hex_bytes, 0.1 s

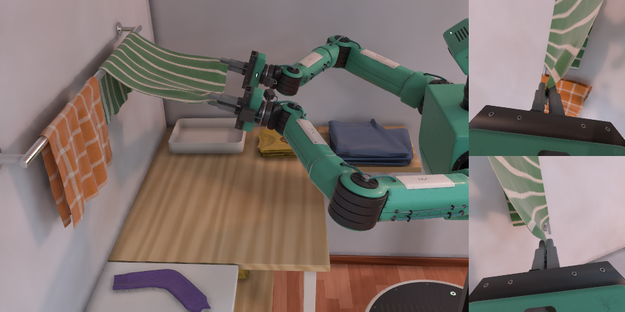R -63 549 1477, -95 -30 11, 30 -95 -3, 2. L -85 550 1215, -95 -30 11, -30 95 4, 8. Base. Camera 1807, -3 51 86, 100 6 0

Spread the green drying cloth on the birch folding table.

80388975B881803802FFE7F97797587908067EFF54800800800
